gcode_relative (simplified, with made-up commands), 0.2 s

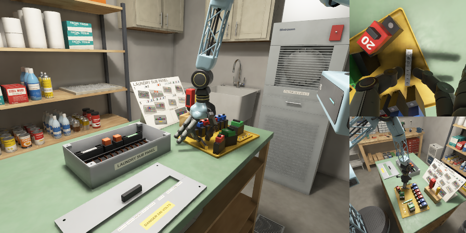R 565 -191 45, -6 -4 -100, 75 66 -7, 19, tips 0 -22 176, 30 123 159, 0 20 178, -30 123 159. Camera 252 626 424, 47 -82 -31, -86 -50 1

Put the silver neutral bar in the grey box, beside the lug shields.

G91 G1 X-0.1 Y0.1 Z-8.7 A0.0 B0.0 C0.0 S19.7
